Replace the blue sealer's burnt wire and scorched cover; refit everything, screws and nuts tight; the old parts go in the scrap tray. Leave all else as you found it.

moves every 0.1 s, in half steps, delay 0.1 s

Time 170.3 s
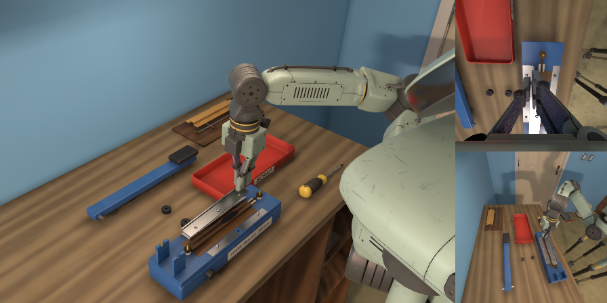C536 R508672456501600503576501435001e597621464

R420500526504500498500e412520530
R421506525504500498500
R432526520
R450550516504498501500
R476570510
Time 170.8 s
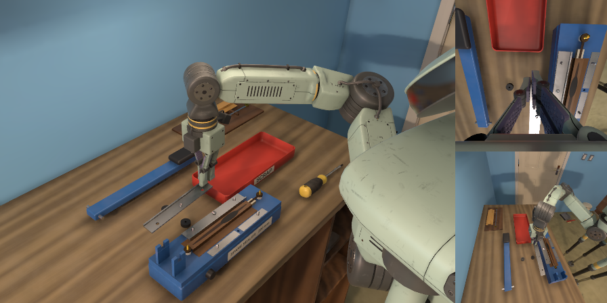C536 R490677462503600506577501436001e577626469

R492578504e496536512
R500566500e504526508
R501546498e504518505
R501534498
R500526500
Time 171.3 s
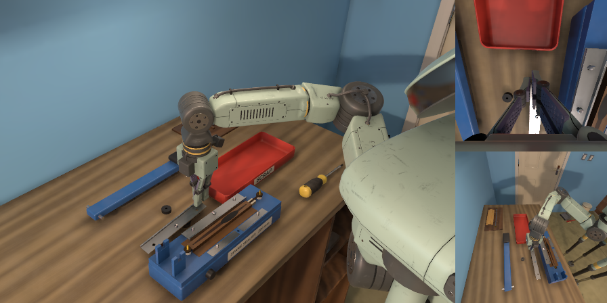C536 R489692463503600507577502436001e576632472

R500514500
R500504500
hold
hold
hold
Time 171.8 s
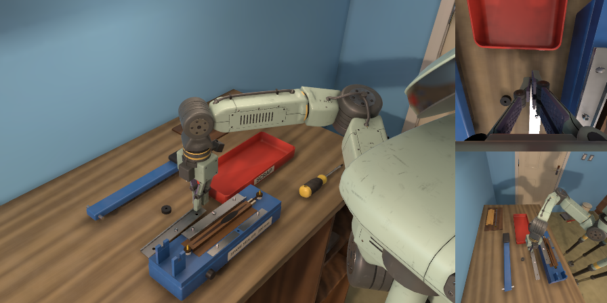C536 R489694463503600506577502436001e576633472

hold
R500498500500500500510
R500492500500500500506
R500466500
R500440500500502500500e501470491
R503420500500508500500e500456486
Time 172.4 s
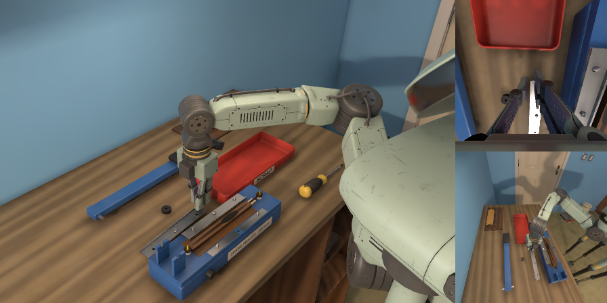C536 R489689463503600506577502436012e577630471

R507418500500520500500e503458485
R514440498499546502500e512460484
R522466496500572503500e520468485
R527486497503586502500e520496497
R527496497502588501500e521498498
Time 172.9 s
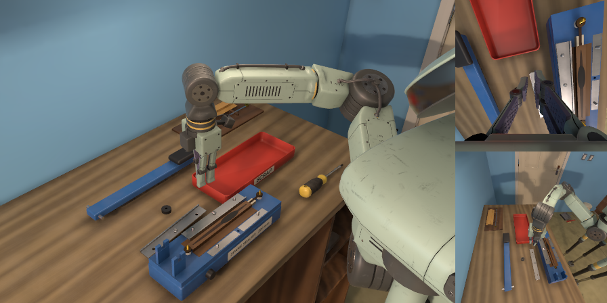C536 R492674462504600506544504410012e580622468

R527502497502590501500e523494495
R528500495503590502500e521502498
R528500495503590502500
R527500497502588501500e520506500
R528500495503590500500e520500497
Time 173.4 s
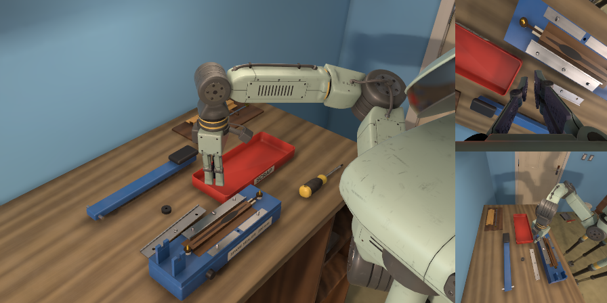C536 R500673461506600504463506407012e587622467

R528500495503590500500e521490491
R528500495504592498500e521498495
R528500495502592497500
R527502497502590497500e521504498
R527500497502590497500e522504496
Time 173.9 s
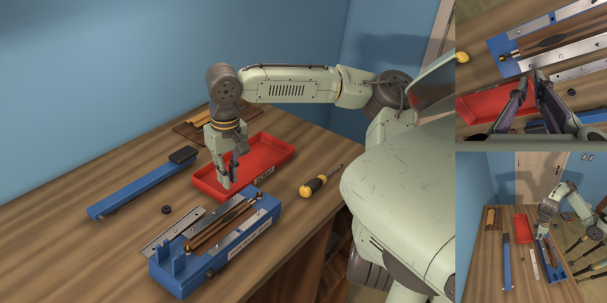C536 R507673460509600501406509467012e592621465

R528500495501592498500
R528500495502590497500e529498491
R528500495501588496500e527500493
R525504496500584497500e527504493
R517516497500562497500e520520502
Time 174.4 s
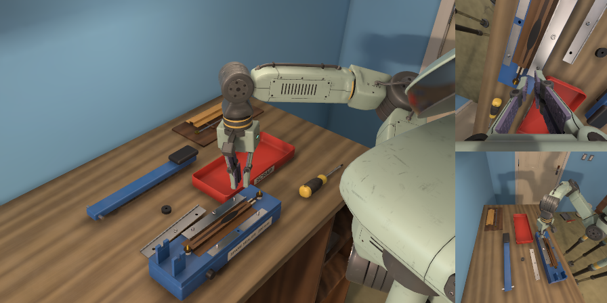C536 R515674459510599494413512547012e600621463

R508530499500534497500e511528508
R503526500500514500500
hold
R500498500500500500500
hold
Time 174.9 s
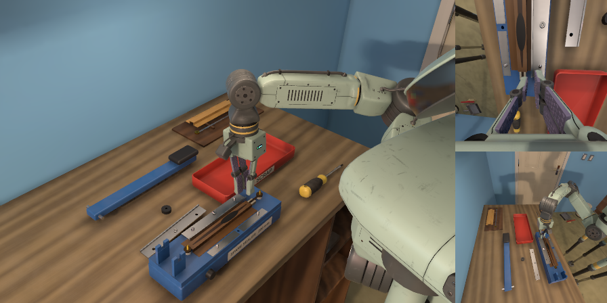C536 R517678458509599492426512566012e601624464

R500502500
R500510500
R500518500
R500520500
R500516500
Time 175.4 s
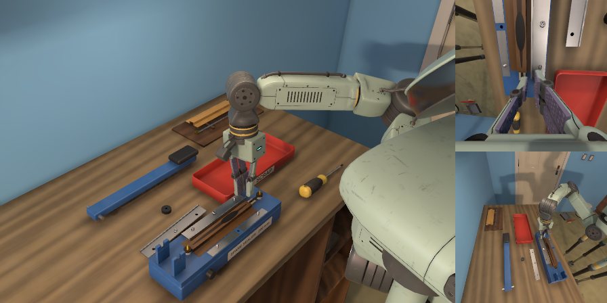C536 R517681458509599492426512566012e601626464

R501512498
R501512498500500500496
R500508500
hold
R497506500
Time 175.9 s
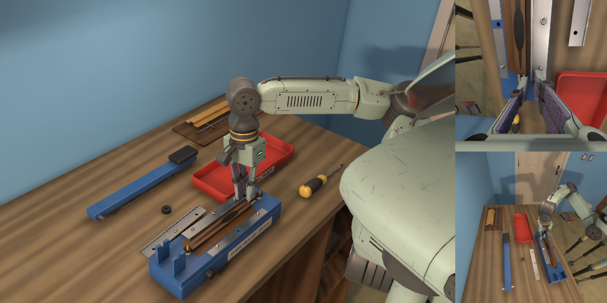C536 R517683458509599492426512566005e602627465

R497504500500500500495
R499504502
R499504502
R499504502
hold
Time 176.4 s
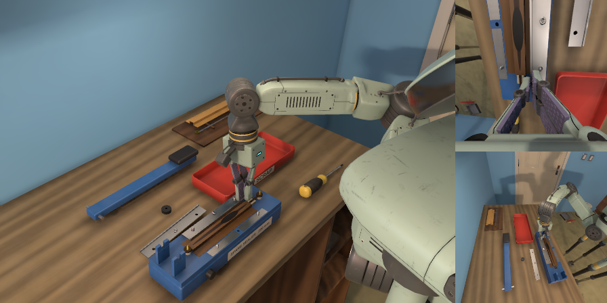C536 R517683458509599492426512566002e601627465

hold
R499502502502500501500
R500500500505500503500
R501496498507502507500
R501492498507502507500
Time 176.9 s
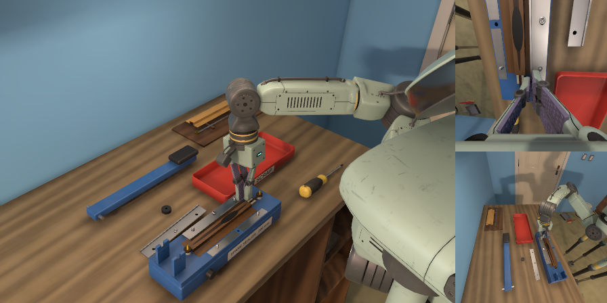C536 R517683458507600494426510567001e603627464

R501492498507502507500
R501494498505502506500
R501494498504500505500
hold
R500496500
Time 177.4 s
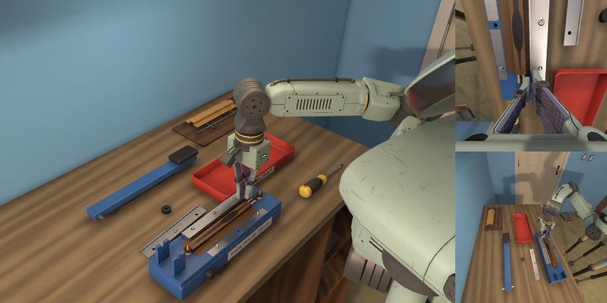C536 R517681458501600499427502568001e606626462

hold
R500496500
R500492500
R500490500
R500490500
